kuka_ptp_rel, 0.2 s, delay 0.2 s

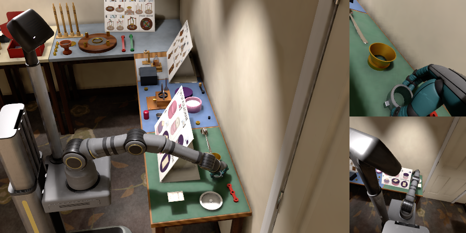R joints 10 67 3 51 39 41 -52, 678 6 23, -8 19 -98, 93 36 0, 42, tips 12 10 105, 20 65 106, 5 65 106. Torso joints 486. Base. Camera 309 -1108 1275, 11 78 -62, 99 -15 0

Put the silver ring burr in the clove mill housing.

PTP_REL {A1 0.18, A2 -0.67, A3 -0.11, A4 0.22, A5 -0.10, A6 0.50, A7 0.16}
GRIP(24.1)
SET_thumb({thumb_x 0.1, thumb_y 2.6, thumb_z -0.7})
SET_index({index_x 0.0, index_y -1.1, index_z -0.6})
SET_middle({middle_x 0.0, middle_y -1.6, middle_z -0.6})
